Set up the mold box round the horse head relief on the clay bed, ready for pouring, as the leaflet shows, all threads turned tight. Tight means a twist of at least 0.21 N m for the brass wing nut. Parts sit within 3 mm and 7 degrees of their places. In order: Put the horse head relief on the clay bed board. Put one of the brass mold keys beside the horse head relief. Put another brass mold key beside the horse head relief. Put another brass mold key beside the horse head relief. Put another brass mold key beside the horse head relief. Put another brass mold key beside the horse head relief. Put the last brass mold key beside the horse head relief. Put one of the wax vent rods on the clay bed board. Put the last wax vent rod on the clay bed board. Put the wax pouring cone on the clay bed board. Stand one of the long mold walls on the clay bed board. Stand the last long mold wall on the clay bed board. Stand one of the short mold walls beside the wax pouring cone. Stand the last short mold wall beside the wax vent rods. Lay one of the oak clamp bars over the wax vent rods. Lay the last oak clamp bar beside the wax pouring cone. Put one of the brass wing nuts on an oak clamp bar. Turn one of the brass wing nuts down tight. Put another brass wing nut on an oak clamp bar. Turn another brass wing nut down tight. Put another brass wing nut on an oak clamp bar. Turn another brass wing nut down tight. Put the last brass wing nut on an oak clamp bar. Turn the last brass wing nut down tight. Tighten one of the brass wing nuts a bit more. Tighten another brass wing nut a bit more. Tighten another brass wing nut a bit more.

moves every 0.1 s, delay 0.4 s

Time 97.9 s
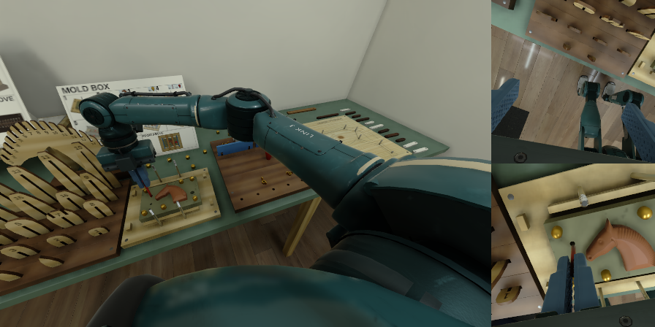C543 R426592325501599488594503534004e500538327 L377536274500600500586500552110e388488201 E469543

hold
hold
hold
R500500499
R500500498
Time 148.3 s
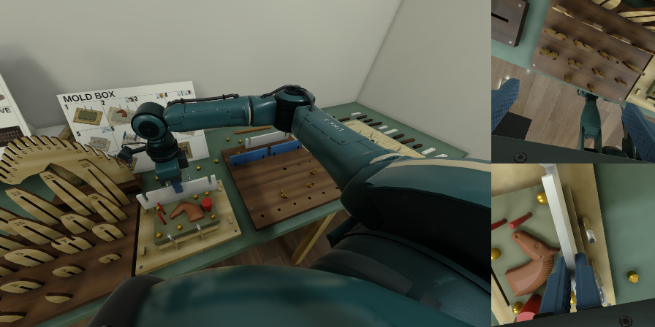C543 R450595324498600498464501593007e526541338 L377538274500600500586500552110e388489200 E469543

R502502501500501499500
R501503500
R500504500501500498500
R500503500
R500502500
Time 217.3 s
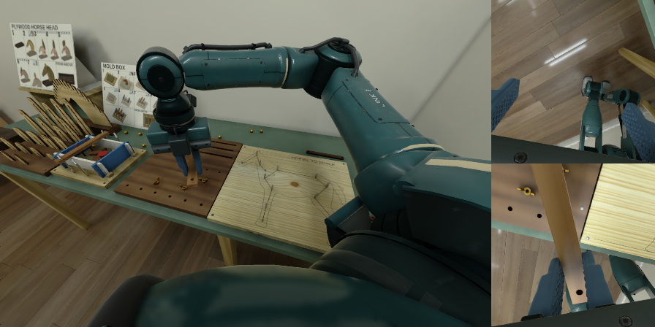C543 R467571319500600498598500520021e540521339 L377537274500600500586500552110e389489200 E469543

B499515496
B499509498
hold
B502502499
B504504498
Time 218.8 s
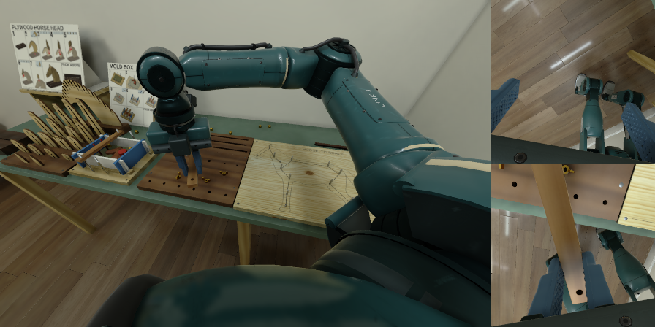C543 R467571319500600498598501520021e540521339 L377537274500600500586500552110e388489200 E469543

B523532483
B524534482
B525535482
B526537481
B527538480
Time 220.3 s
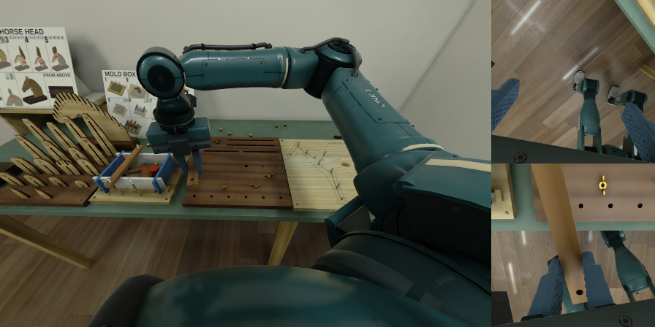C543 R467571319500600498598501520021e538521339 L377537274500600500586500552110e386489202 E469543

B527538481
B526536481
B525534482
B523533482
B522532483
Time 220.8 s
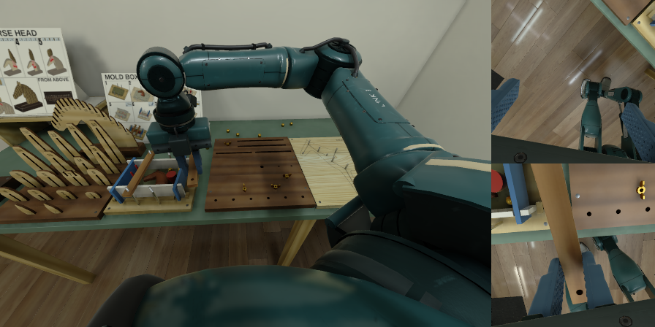C543 R467571319500600498598501520021e540521339 L377537274500600500586500552110e389489200 E469543

B521530485
B520528486
B518526487
B516523488
B514521489
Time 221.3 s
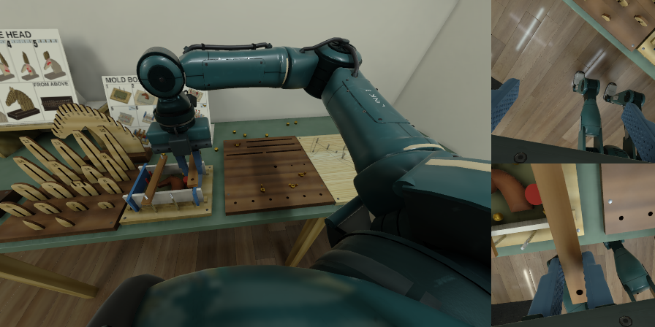C543 R467571319500600498598501520021e540521339 L377537274500600500586500552110e389489200 E469543

B513518490
B511516492
B509513494
B507510495
B505507496
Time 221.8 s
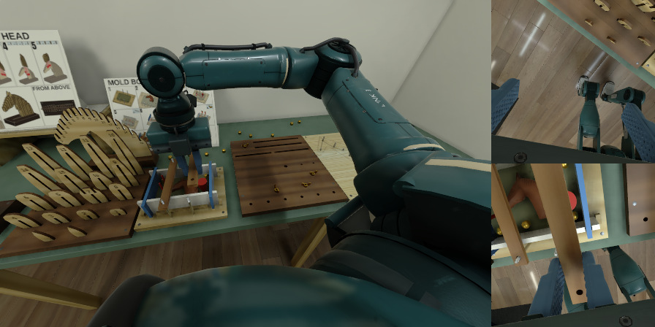C543 R467571319500600498598500520021e540521339 L377537274500600500586500552110e389489200 E469543

hold
B501501499
hold
hold
hold
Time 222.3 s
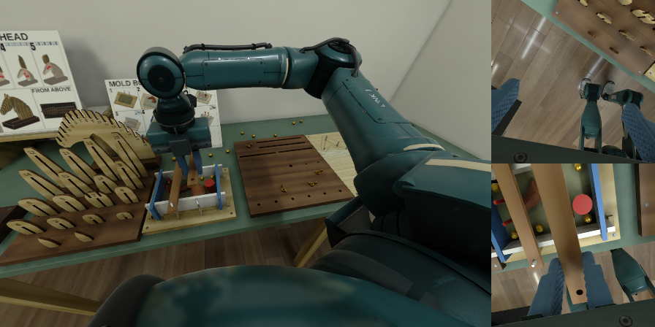C543 R467571319500600498598500520021e540521339 L377537274500600500586500552110e389489200 E469543

hold
R499514499
R497529498
R497536498
R497532498
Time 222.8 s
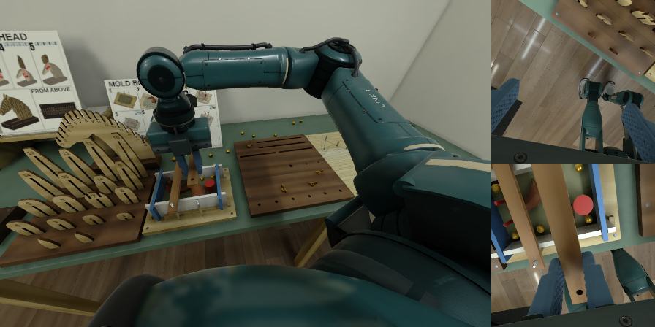C543 R467571319500600498598501520021e540521339 L377537274500600500586500552110e389489200 E469543

R499520499500501501500
hold
R500501500
hold
hold
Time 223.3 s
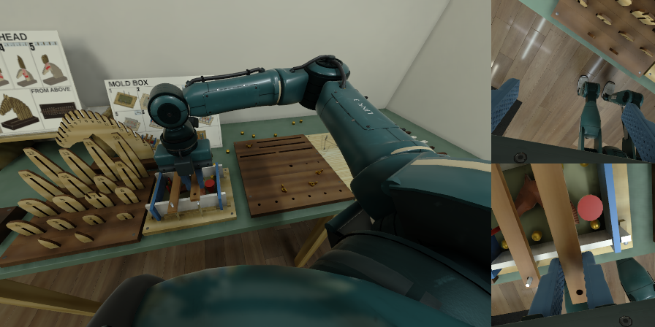C543 R466585318500600498598500519021e539527340 L377537274500600500586500552110e389489200 E469543

R500499500
hold
R499498500
hold
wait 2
R500504502
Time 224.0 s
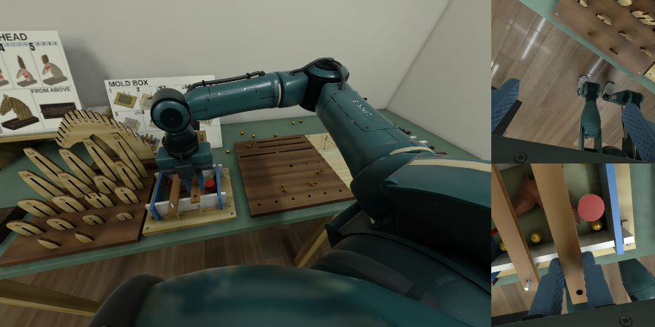C543 R466586318499600498598501519021e539528340 L377537274500600500586500552110e388489200 E469543

R500506504501500499500
R500506503
R499504501
R500505500
R500505500
hold
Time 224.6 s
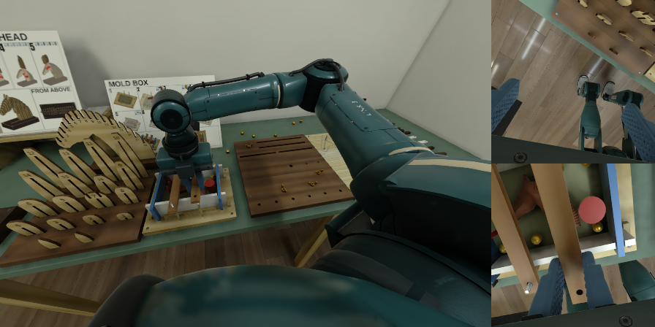C543 R465587319500600499598501519021e538529340 L377537274500600500586500552110e389489200 E469543

hold
hold
hold
hold
R500501499
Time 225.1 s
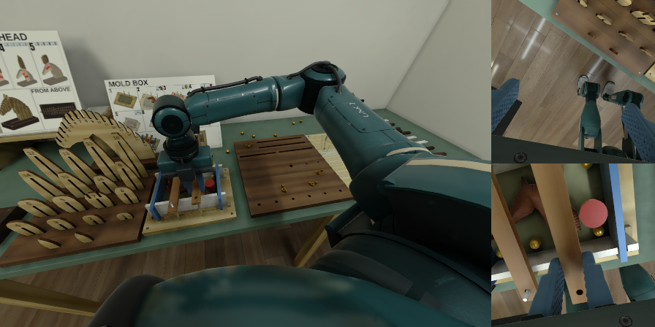C543 R465589319500600499598500519021e538530340 L377537274500600500586500552110e389489200 E469543

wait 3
R500505500
R500509500
R500510501
R499508501
R499504500499499500500
R499502498
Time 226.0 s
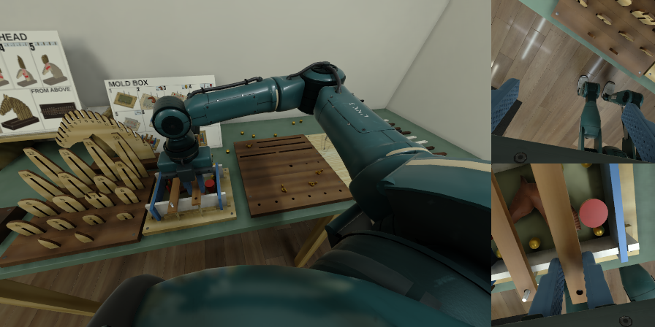C543 R465590319500600499598500519021e538530340 L377537274500600500586500552110e388489200 E469543

R500501498500501500500e501496500
R502501499
R501501501
R500501502500500500500
R498501500500499500500
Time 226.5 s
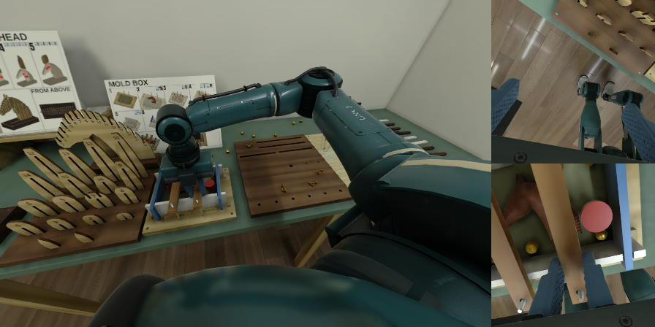C543 R465594319500600498598500519021e538532340 L377537274500600500586500552110e388489200 E469543

R498501499
R500502498
R502502499500502500500
R502502501
R499503502500500500500
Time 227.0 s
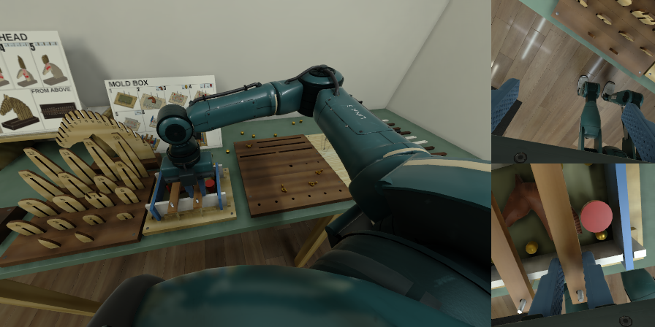C543 R465594319500600498598500519021e538531340 L377537274500600500586500552110e388489200 E469543

R498503501501498500500
R498503498
R500503498501500500500
R503504499500502501500
R502504500
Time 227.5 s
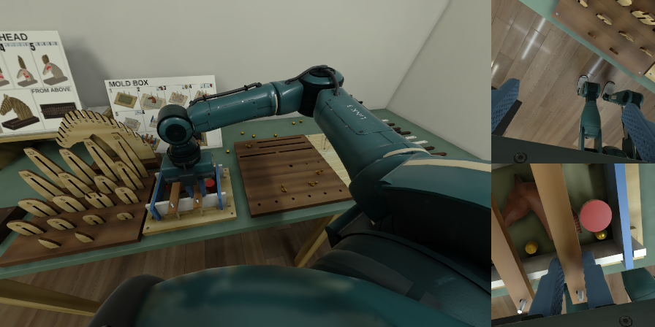C543 R465594319500600498598500518021e538532341 L377537274500600500586500552110e388489200 E469543

R500504500500500500500
hold
hold
hold
R500501500501499500500
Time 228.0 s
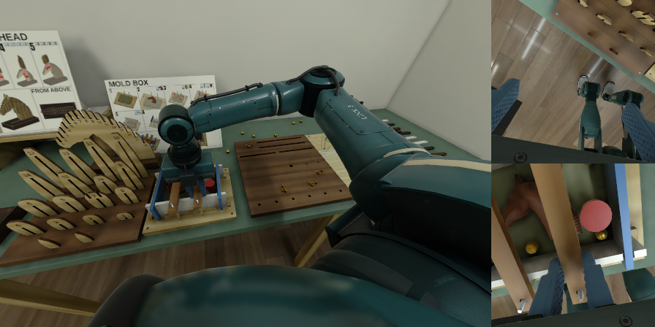C543 R465594319499600498598501518021e539532341 L377537274500600500586500552110e389489200 E469543

R500499500
hold
R500499501
R499499500
R499500499500499500500
R501501498500500500500
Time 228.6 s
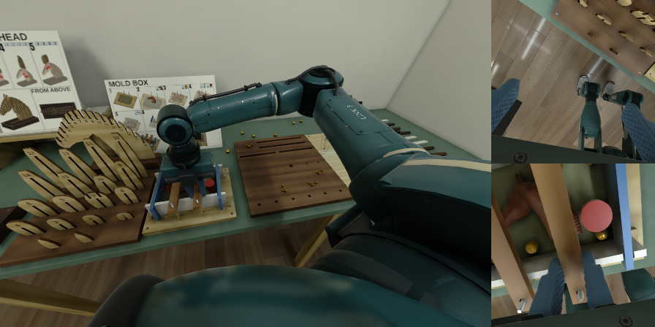C543 R465594319500600498598501519021e538532340 L377537274500600500586500552110e389489200 E469543

R502501499500501500500
R501501501
R500501501
R498501500500498500500
R498501498
R500501498500500500500
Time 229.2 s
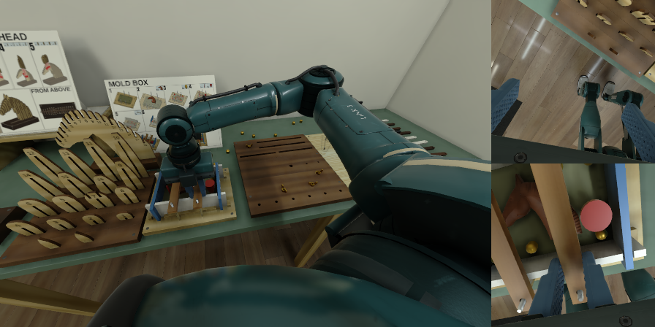C543 R465594319500600499598501519021e538532340 L377537274500600500586500552110e389489200 E469543

R502501499499502500500
R501501501499501500500
R499501502
R498501500500499500500
R498501497500498500500
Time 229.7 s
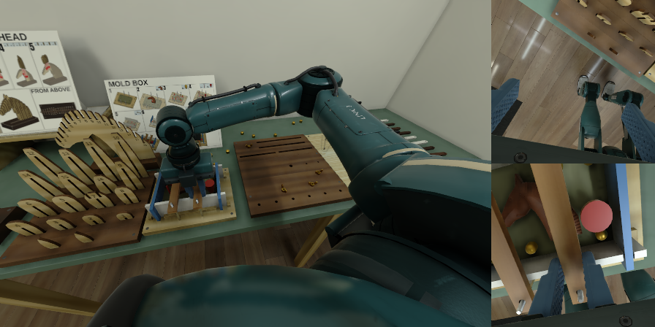C543 R465594319500600499598500519021e537532340 L377537274500600500586500552110e388489200 E469543

R501502497500500500500
R503502498500502500500
R502502499500501500500
R500502499
R500502499500499499500
